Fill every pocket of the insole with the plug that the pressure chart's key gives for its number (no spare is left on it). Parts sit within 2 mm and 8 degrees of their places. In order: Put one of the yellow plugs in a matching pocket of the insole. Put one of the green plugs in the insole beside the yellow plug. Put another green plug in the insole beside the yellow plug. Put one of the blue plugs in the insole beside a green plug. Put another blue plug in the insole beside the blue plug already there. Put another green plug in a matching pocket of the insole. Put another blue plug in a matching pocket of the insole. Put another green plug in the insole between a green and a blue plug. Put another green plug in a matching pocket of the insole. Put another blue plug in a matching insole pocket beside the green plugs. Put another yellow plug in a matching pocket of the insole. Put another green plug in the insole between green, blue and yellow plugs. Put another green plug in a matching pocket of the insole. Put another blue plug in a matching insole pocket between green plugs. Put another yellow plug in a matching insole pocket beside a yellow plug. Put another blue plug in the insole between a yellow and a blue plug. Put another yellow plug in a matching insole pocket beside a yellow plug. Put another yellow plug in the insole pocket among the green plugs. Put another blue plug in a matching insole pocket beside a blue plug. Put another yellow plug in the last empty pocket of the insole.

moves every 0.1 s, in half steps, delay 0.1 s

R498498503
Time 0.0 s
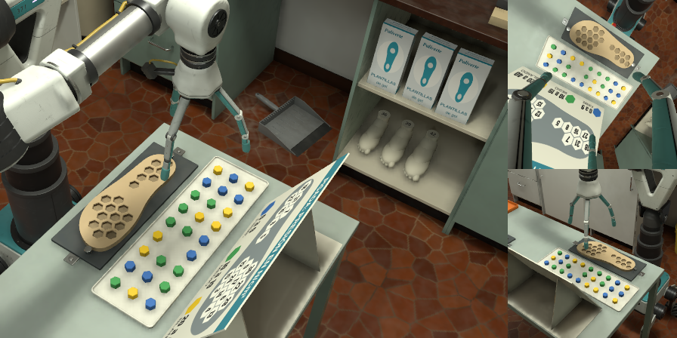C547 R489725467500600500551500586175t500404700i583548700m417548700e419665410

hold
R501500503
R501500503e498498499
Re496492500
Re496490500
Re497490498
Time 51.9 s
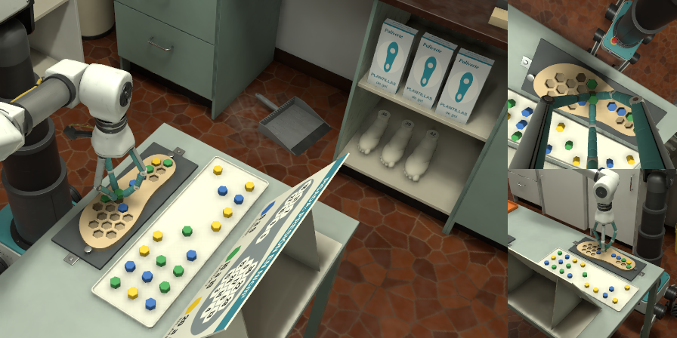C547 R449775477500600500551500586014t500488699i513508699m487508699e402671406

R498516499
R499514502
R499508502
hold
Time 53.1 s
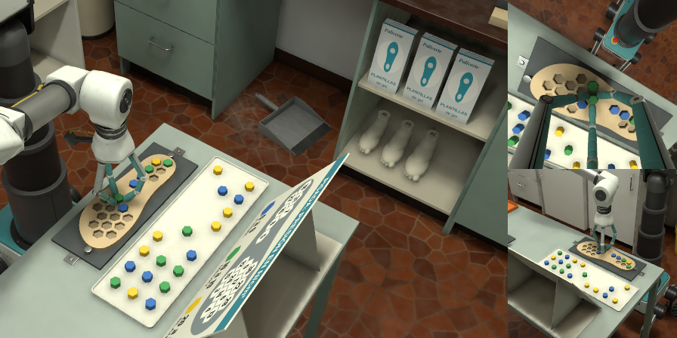C547 R449778476500600500552500586018t500486699i514509699m486509699e402672406

R551484480500522500500t500492500
R576494470500524500500i503501500m497501500
R598496460500526500500i501500500m499500500e530488512
R610496456500524500500e539488517
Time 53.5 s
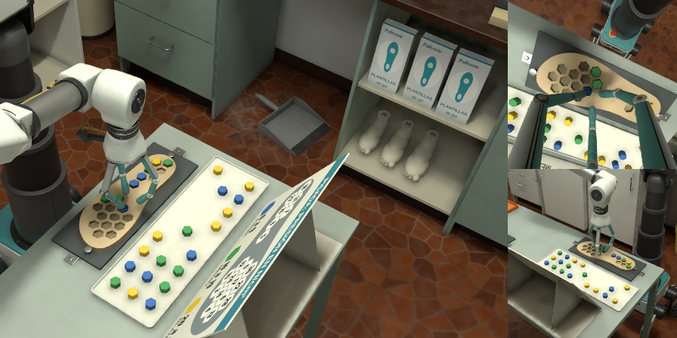C547 R457776473500600500562500579031t500478699i519511699m481511699e404670406

R612496455500524500500e542486520
R601500460498524499500
R588506466498526499500
R566510473499524497500
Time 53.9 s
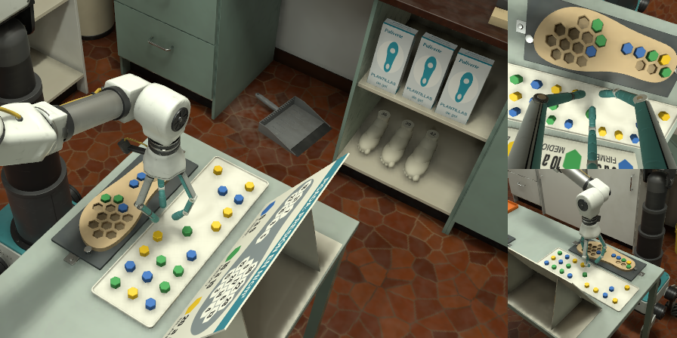C547 R477776464499600500573500568031t500478699i519511699m481511699e412668410

R544512483501520498500
R521508492
R508502498
R502498501498502499500
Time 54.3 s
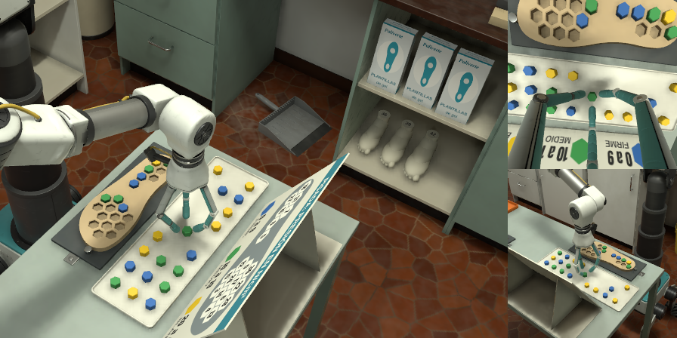C547 R487778460500600501581500558031t500478699i519511699m481511699e416670413

hold
hold
R498514503t500502500i498499500m502499500
R498528503t500504500i496498500m504498500
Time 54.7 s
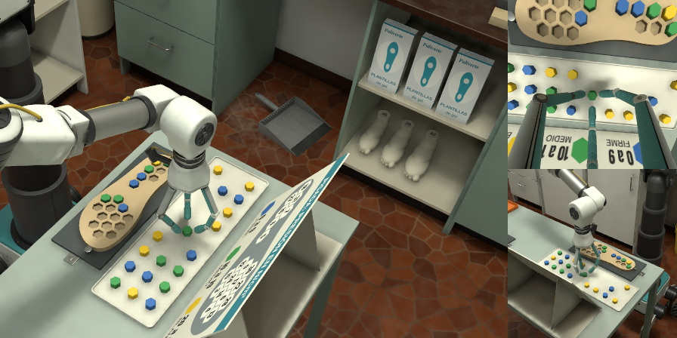C547 R487778460500600500582500557031t500478699i519511699m481511699e416670414

R498524503t500504500
Rt500504500i496498500m504498500
Rt500504500i496498500m504498500
Rt500504500i496498500
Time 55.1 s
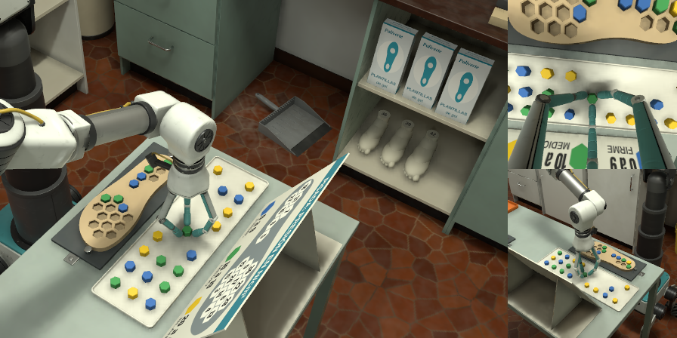C547 R487782460500600500582500557022t500482699i515509699m485509699e416673414

Rt500504500i496498500m504498500
Rt500499500i500499500m500499500
Rt500504499i495496498m505497498
R499496502t500507497i490494496m510494496
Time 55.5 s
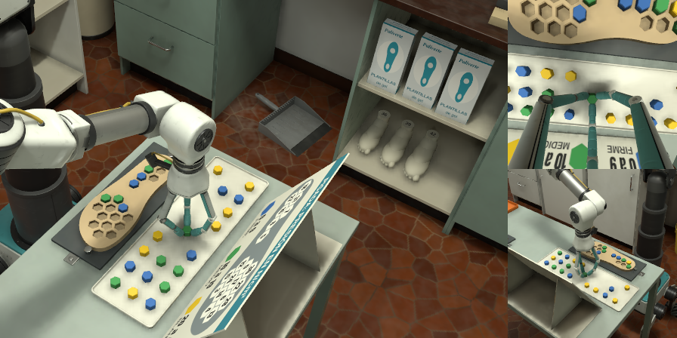C547 R487782460500600500582500557017t500484700i513507700m487507700e416673414

R499490502
R498480503500498500500t500507498
R488470504500494500500
R475464506500490500500e486474481
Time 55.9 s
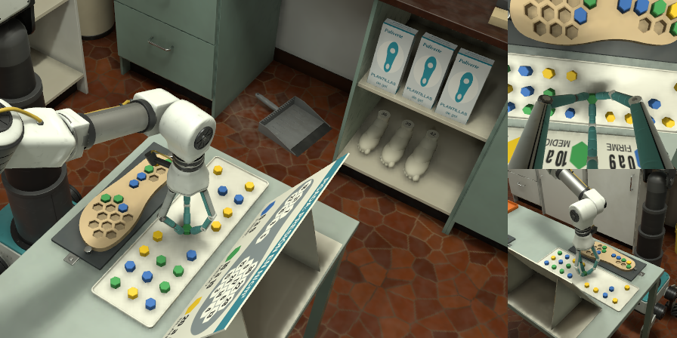C547 R487780460500600500581500558015t500486699i512507699m488507699e416672414

R451468507500484500500
R427476511500478500500
R402486513499476502500
R386494516499476502500
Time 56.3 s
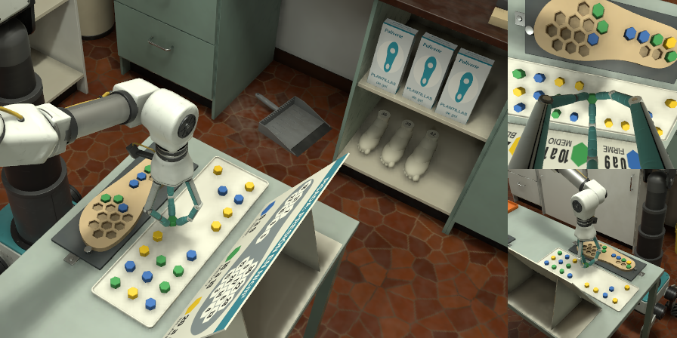C547 R477775461500600500575500567015t500486699i512507699m488507699e411668410

R379498516500476500500e428496464
R378498517500474500500e427494466
R388498517500474500500
R402498516501476503500
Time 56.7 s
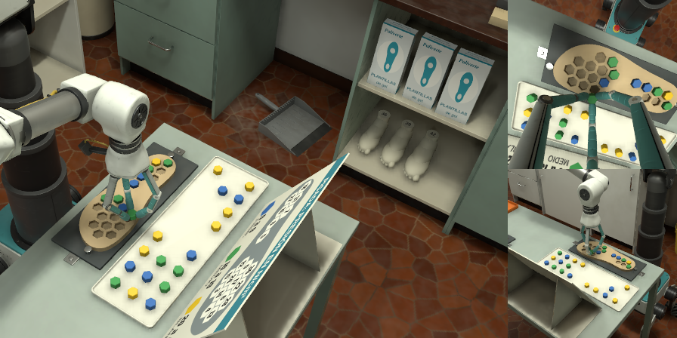C547 R455774464501600500563500578015t500486699i512507699m488507699e398667403

R426502512501478503500
R450506508499482502500
R473506505500488500500
hold
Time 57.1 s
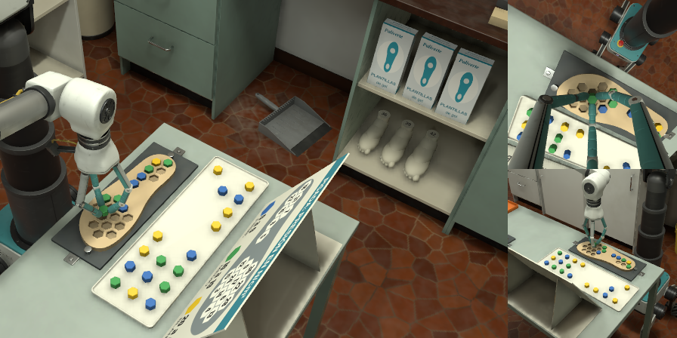C547 R442775465500600500552500585015t500486699i512507699m488507699e390668400

R498498503
hold
hold
R501504503
R501512503
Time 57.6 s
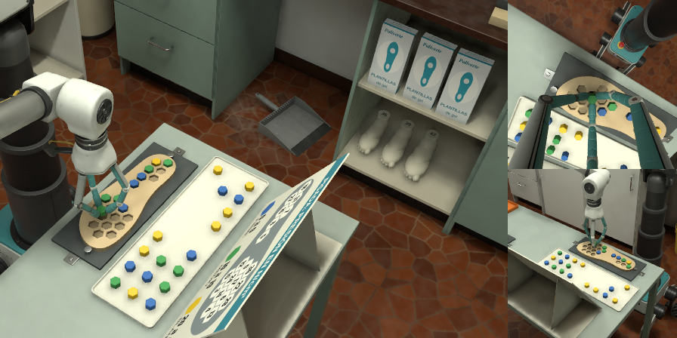C547 R442775465500600500551500586015t500486699i512507699m488507699e389668400

R501516503
R501514503
R501508503
hold
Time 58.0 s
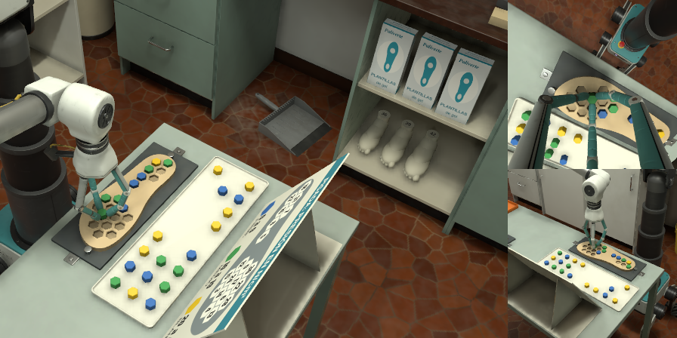C547 R442778465500600500551500586015t500486699i512507699m488507699e389669400

hold
R499500502t500505499i493496498m506497498
R499502502t500502499i498499499m502499499
Rt500499500i501500500m499500500
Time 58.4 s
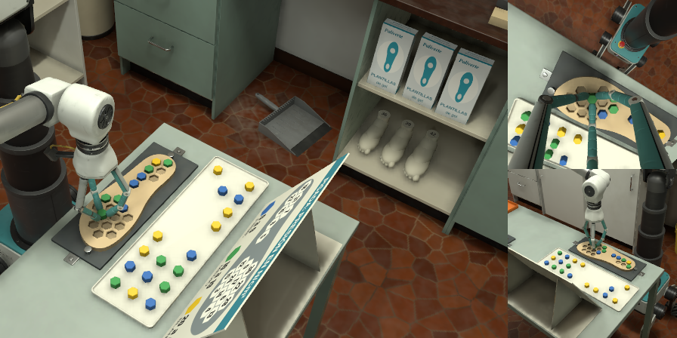C547 R442779465500600500551500586015t500486699i512507699m488507699e389670400

R501498503t500499500i501501500m499500500
R503486502499498502500t500498500i502501500m499501500
R510478499499494502500t500498500i502501500m498501500
R530478490500490500500t500494500i505503500m495503500
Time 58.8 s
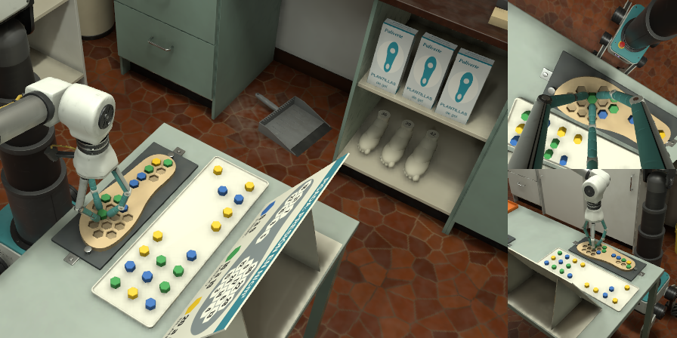C547 R442778465500600500550500586019t500484699i514508699m487508699e389670400

R549484482500486500500i505503500m495503500
R577492468500484500500e536474506
R597496459500484500500m498501500e549472512
R610496456500484500500e556474516
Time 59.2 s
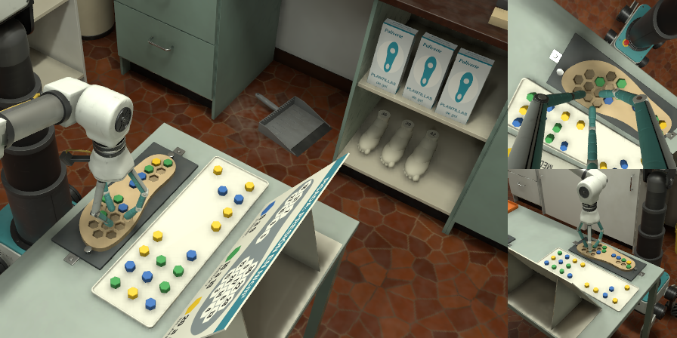C547 R452776461500600500543500590031t500478699i519511699m481511699e394666401

R612496455498484499500e554484520
R612496455498484499500e556486524
R609498455498484499500
R601500460501484498500
